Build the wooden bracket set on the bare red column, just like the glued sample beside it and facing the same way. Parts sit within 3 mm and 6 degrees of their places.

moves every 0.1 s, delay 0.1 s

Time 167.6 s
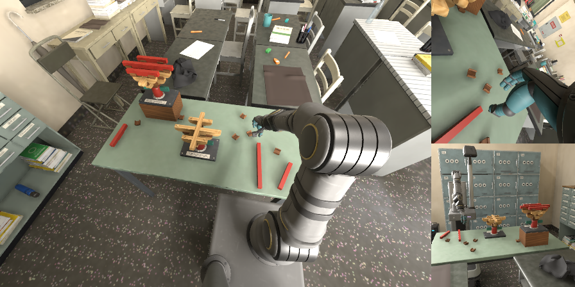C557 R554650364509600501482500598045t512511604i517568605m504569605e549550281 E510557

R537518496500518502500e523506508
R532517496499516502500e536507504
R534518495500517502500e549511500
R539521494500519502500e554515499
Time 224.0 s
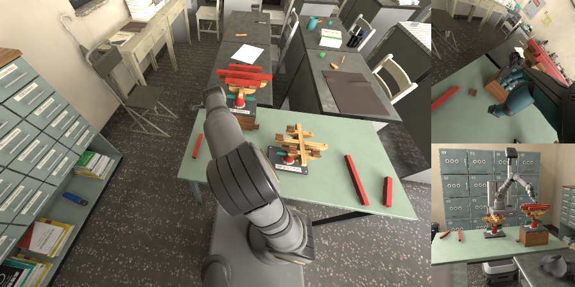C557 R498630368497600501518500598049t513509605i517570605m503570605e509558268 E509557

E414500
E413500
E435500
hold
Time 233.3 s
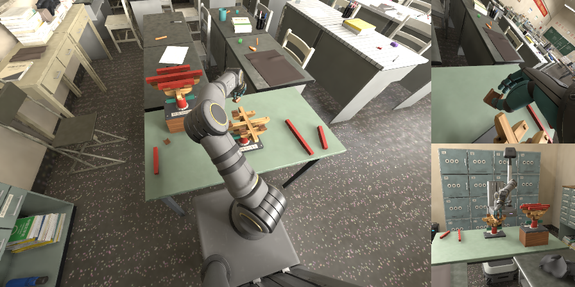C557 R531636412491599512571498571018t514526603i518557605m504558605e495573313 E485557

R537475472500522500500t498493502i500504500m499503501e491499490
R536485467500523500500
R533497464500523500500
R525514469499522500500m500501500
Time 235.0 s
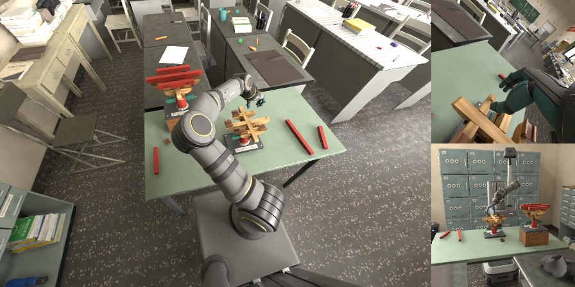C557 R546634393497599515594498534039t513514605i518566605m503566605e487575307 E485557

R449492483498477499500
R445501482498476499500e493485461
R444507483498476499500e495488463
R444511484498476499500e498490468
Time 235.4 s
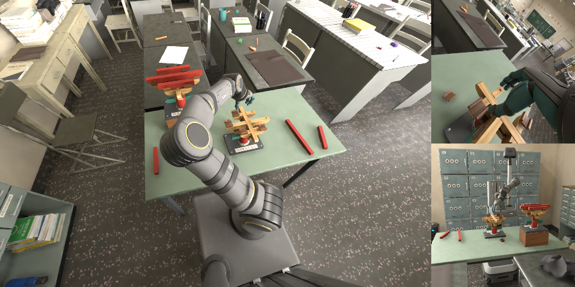C557 R530630388494599512582498557048t512509605i518569605m503570605e485568294 E485557

R444514485498476499500e501490472
R444516485498475499500e503490476
R444518486498475499500
R444519487498476499500
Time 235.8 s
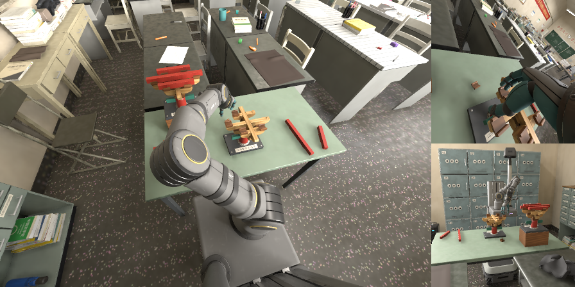C557 R513634383493599509565498576048t512509605i518569605m503570605e485565284 E485557

R444520487498476499500
R444521488499476499500
R445521489499476499500
R445522490499476499500
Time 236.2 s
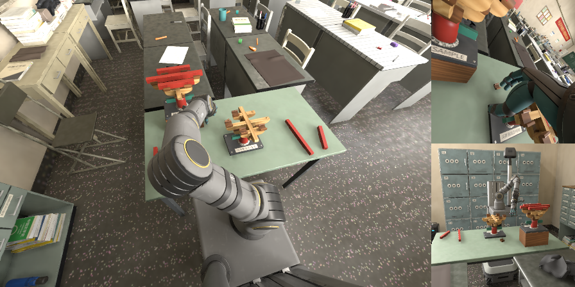C557 R492641378493600504538499593048t512509605i518569605m503570605e486563279 E485557

R445523491499475499500
R446524492499475499500
R446524493499476499500
R446524494500476499500
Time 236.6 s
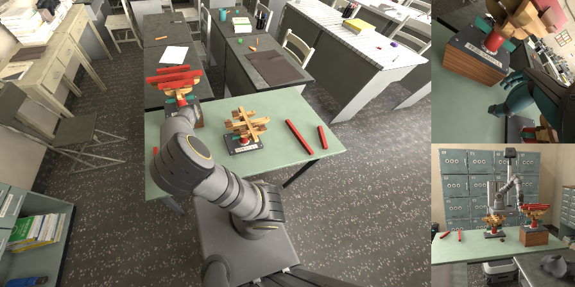C557 R473649375495600501510499600048t512509605i518569605m503570605e487563281 E485557

R446526495500476499500
R446527497500475499500
R447528499500476499500
R448530501500476499500
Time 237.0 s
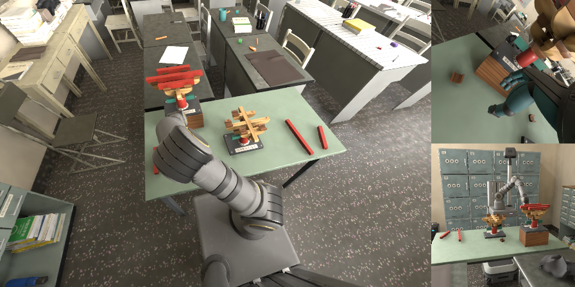C557 R454658373497600500482500598048t512509605i518569605m503570605e485566288 E485557

R450532503500476499500
R456535507500477499500
R463535510500478499500
R476532511501482500500
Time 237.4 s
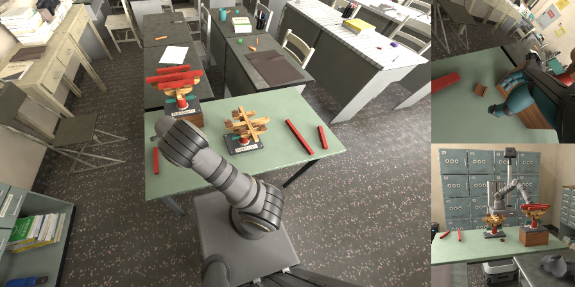C557 R439667373499600499458500591048t512509605i518569605m503570605e484573299 E485557

R487526509501487500500
R496517506501492501500
hold
hold
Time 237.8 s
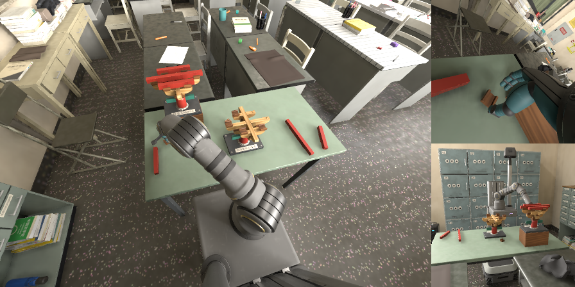C557 R430678376501600500440500580048t512509605i518569605m503570605e485581308 E485557

hold
hold
hold
R501505500
R501512500
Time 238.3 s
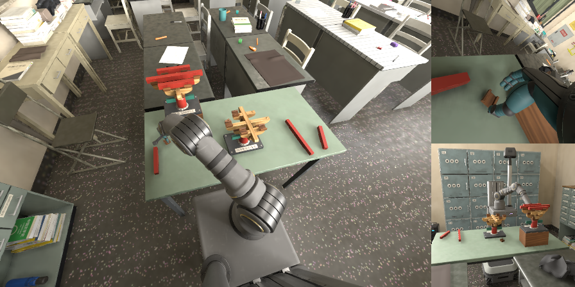C557 R430679376500600500439500579048t512509605i518569605m503570605e486582310 E485557

R501517500
R501518501
R501517501
R501514500
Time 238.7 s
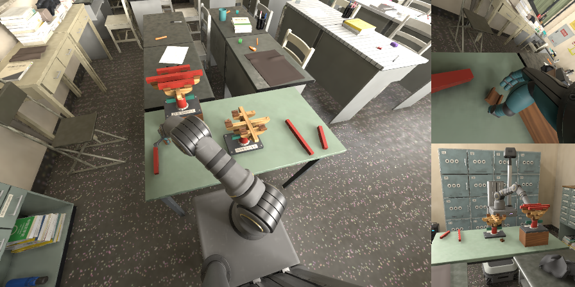C557 R430684376500600500439500579048t512509605i518569605m503570605e485585311 E485557

R501509500
hold
hold
hold
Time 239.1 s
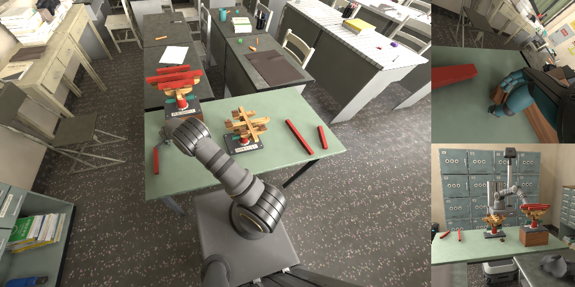C557 R431688376500600500439500579048t512509605i518569605m503570605e485587312 E485557

R501500500t501507500i500494500m500494500
Rt502512500i500490500m500490500
hold
hold
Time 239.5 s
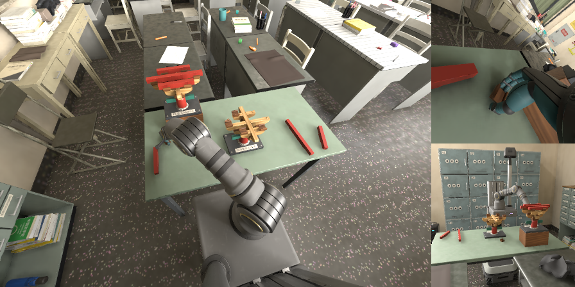C557 R431688376500600500439500579034t514516605i518563605m503563605e485587312 E485557

hold
Rt500505499i500498500
Rt500507499i500497500m501498500
Rt500508499m501497500
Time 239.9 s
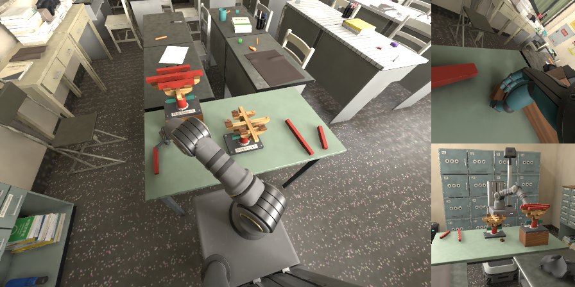C557 R431688376500600500439500579029t514519605i518561605m503561605e485587312 E485557

Rt500509498i500495499m501496499
Rt500510498m500495499
Ri500494499m499495498
hold
hold
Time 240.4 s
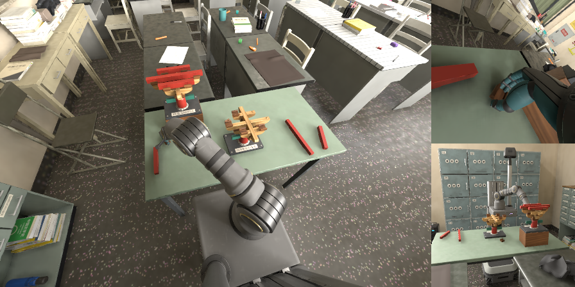C557 R431688376500600500439500579028t514520605i518561606m503560605e485587312 E485557

R500491500
R501483500500502500500
R505473499500506500500
R510467498500510500500
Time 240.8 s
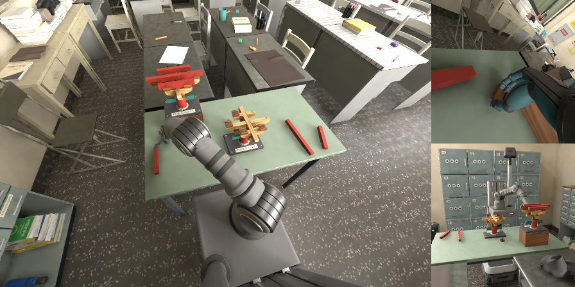C557 R431685376500600500440500580028t514520605i518560606m503560605e485586312 E485557

R516466497499513500500
R520469497499514500500
R516478498500511500500
hold
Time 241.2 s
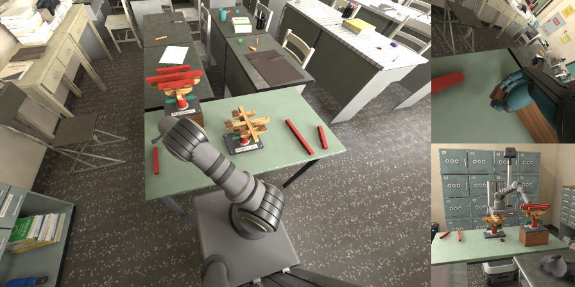C557 R436674375500600500452500588028t514520605i518560606m503560605e483578304 E485557

hold
hold
hold
R512490500500505500500
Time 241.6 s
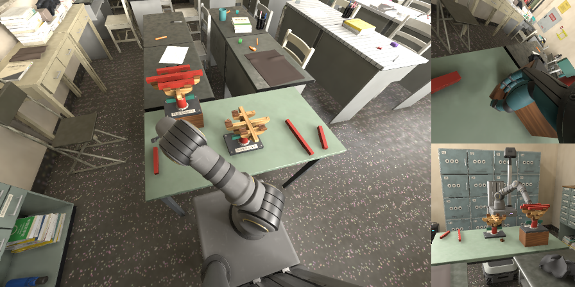C557 R437672375500600500455500589028t514520605i518560606m503560605e483576300 E485557

R523481499500511500500
R535471498499517500500
R543467498499520501500
R549466499500523501500
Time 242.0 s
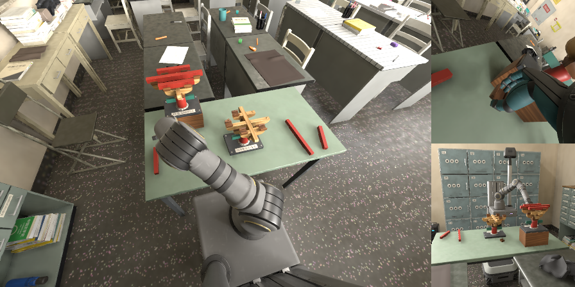C557 R444666374500600500467500594028t514520605i518560606m503560605e483573296 E485557

R552467500500524500500e501486468
R553468502500524500500e500490470
R554469503500524500500e500493474
R554470504500524500500e500494479
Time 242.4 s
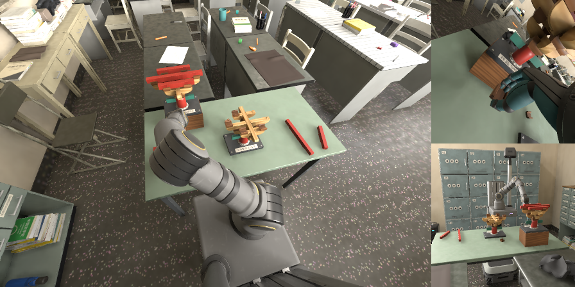C557 R461655375499600500493500600028t514520605i518560606m503560605e484567286 E485557

R555471505500524500500e500496483
R555472506500523500500e499498487
R556473507500524500500
R556474508500524500500
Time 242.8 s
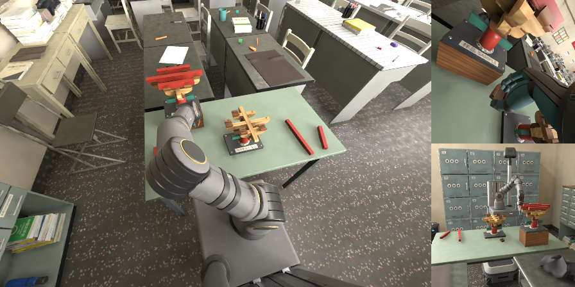C557 R479646376498600501521500598028t514520605i518560606m503560605e484565280 E485557

R556475509500524500500
R556477510500524500500
R557478511500523500500
R557479512501523500500
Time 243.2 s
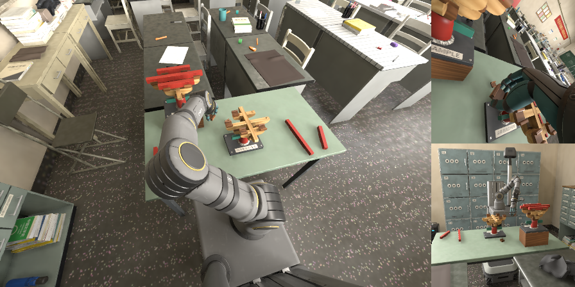C557 R498637379497600501547500588028t514520605i518560606m503560605e484565279 E485557

R557480512501523500500
R557482514500524500500
R557484515500524500500
R558486517500524500500
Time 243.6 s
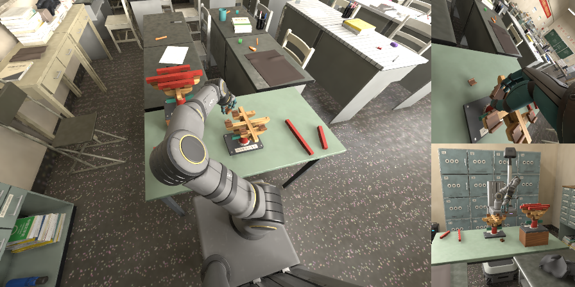C557 R517631383497600503569500572028t514520605i518560606m503560605e484566285 E485557

R558490517500523500500
R558495519500523500500e508517542
R556503520500523499500
R548515519500522499500
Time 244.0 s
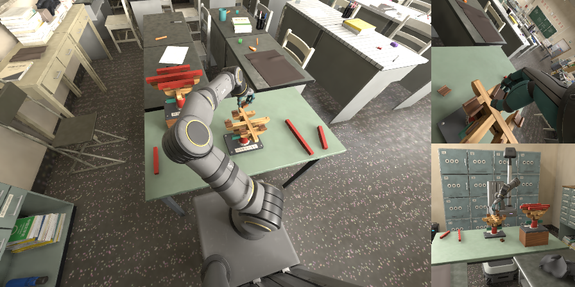C557 R536628389498600503586500551028t514520605i518560606m503560605e486570298 E485557

R537526517501520500500
R524529511501516500500
R512526506501511500500
R505517502
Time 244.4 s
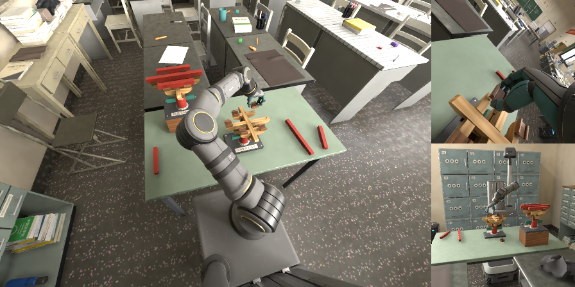C557 R548635394499600504595500530028t514520605i518560606m503560605e489578311 E485557

hold
hold
hold
hold
R500503500
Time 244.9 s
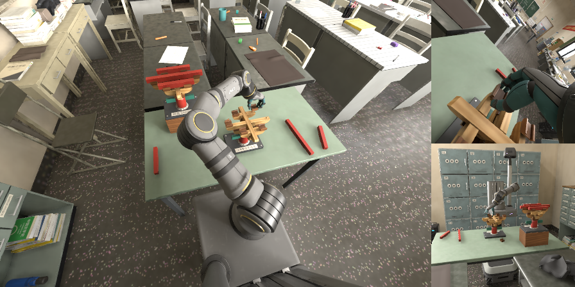C557 R549638394499600504596500527028t514520605i518560606m503560605e489581313 E485557

R500507500
R500509500
R501508501
R501507501
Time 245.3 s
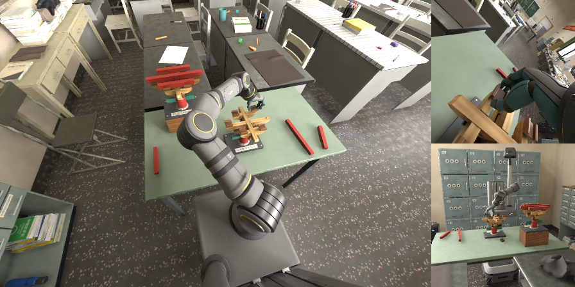C557 R549641394499600504596500527028t514520605i518560606m503560605e489582313 E485557

R501507500
hold
hold
hold
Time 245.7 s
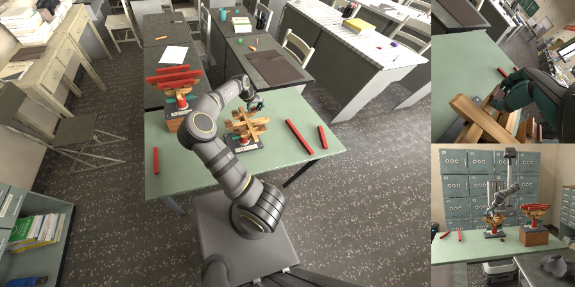C557 R549643394499600504596500527028t514520605i518560606m503560605e489583314 E485557

hold
Rt497487500i500512500m500512500
Rt497482499i500517499m500515499
Rt497482499i500518499m500515499
Rt498492499i500505500m500506500
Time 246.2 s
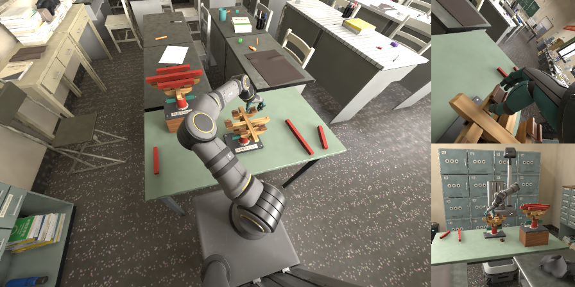C557 R549643394499600504596500527051t512508605i518573605m503571605e489583314 E485557

Rt499502500i500496500m500498501
Rt500506500i500493500m500495500
Ri500495500m501496500
Rt501504500
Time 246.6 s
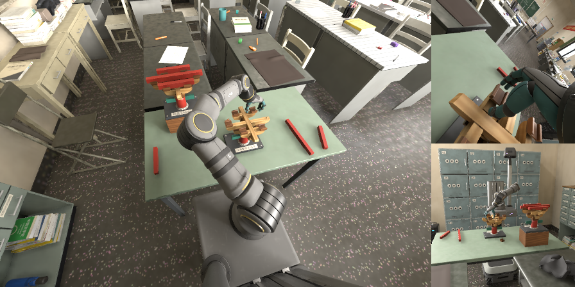C557 R549643394499600504596500527052t511507604i518571605m503571605e489583314 E485557

Rt500502500m500499500
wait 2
R500491501t502499500
R499483504
R493477515500498500500
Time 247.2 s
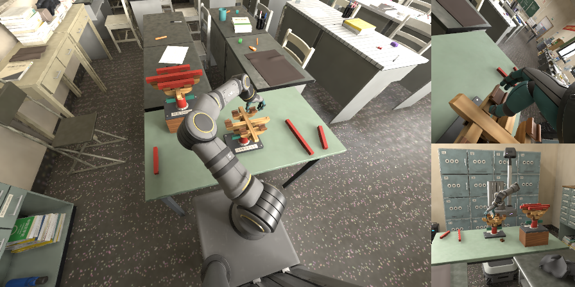C557 R549641394499600504596499527048t512509604i518570605m503570605e489582314 E485557

R485480527499495500500
R474492537499493500500
R465506541499492500500
R459522537499492500500
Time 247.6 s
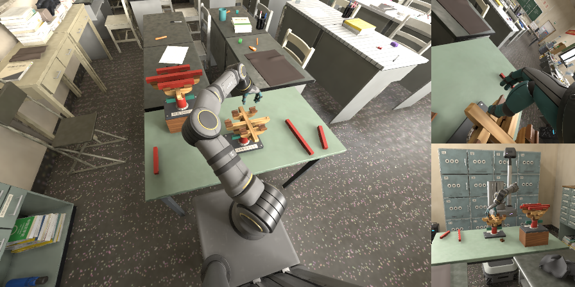C557 R543636403499600503595500533049t513509604i518570605m503570605e491582317 E485557

R458535530499492500500
R461545521499492500500e496531510
R466552514500492500500e493532507
R472557508500492500500
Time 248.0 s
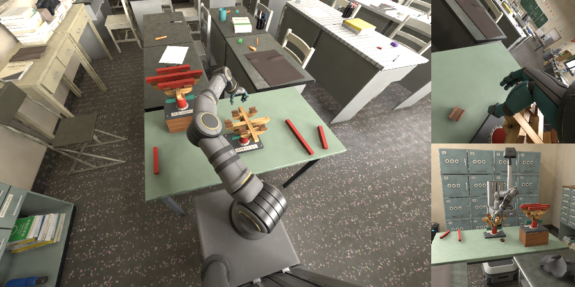C557 R529648413500600501591500541049t513509604i518570605m503570605e493591322 E485557

R478560503500492500500
R486559500499492500500
R491555498499493500500
R496545498499494500500
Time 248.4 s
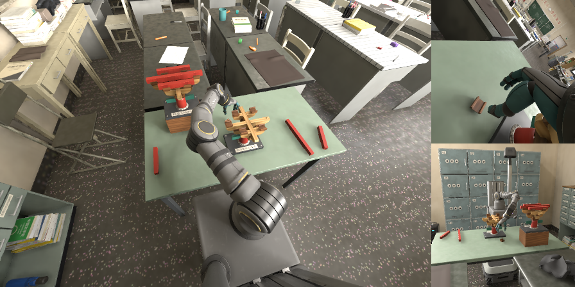C557 R522668414500600500587500549049t513509604i518570605m503570605e490602323 E485557

R498533498500496500500
R500519498
hold
hold
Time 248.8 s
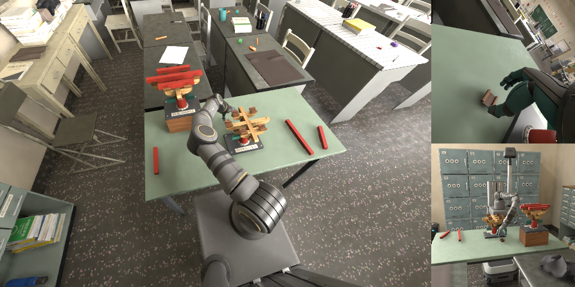C557 R521679413501600500585500553049t513509604i518570605m503570605e490607323 E485557

hold
hold
R501505501
R500512501500499501500
R500517500
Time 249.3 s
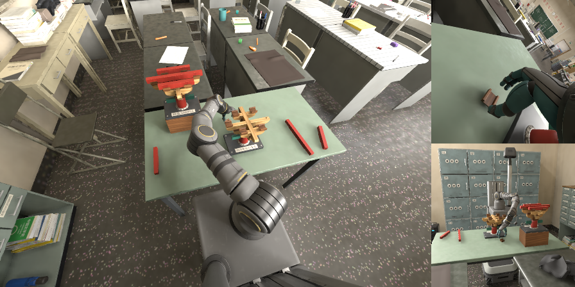C557 R521680413500600500585500553049t513509604i518570605m503570605e490608323 E485557

R500519500
R501517500500500500500
R501514500
R501509500
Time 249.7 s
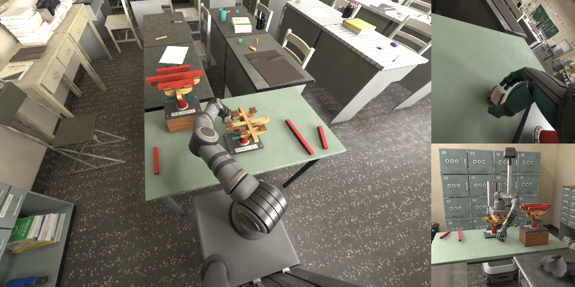C557 R521686413500600500584500554049t513509604i518570605m503570605e491611324 E485557

hold
hold
hold
Rt501508500i500494500m500494500
Rt501512500i500490500m500490500
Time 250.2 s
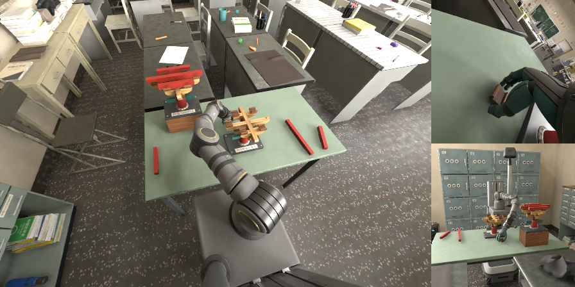C557 R521688413500600500584500554049t513509604i518570605m503570605e491612324 E485557

hold
hold
hold
Rt500504501i500497500m501498501
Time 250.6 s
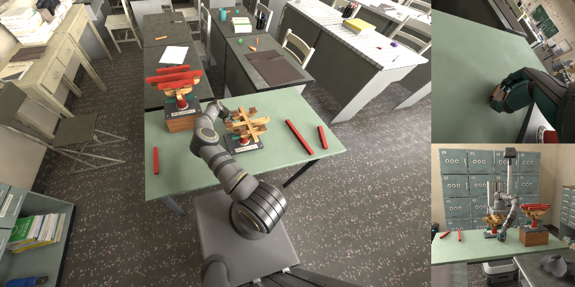C557 R521688413500600500584500554030t514519605i518561606m503561605e491612324 E485557

Rt500506500i499496499m501497500
Rt500508500i499495499m501496500
Rt500509499i499495499m500495500
Rt500510498i500495499m500495499
Rt501511496m499495498
hold
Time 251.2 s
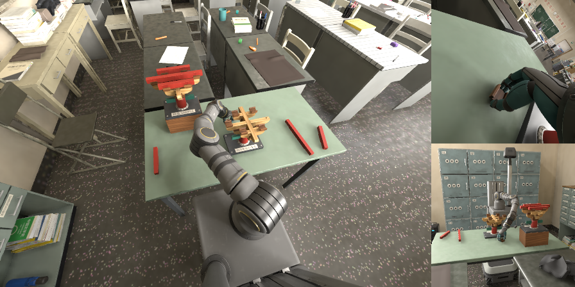C557 R521688413500600500584500554028t514520606i517560605m504560606e491612324 E485557

hold
hold
R500493500
R500486501
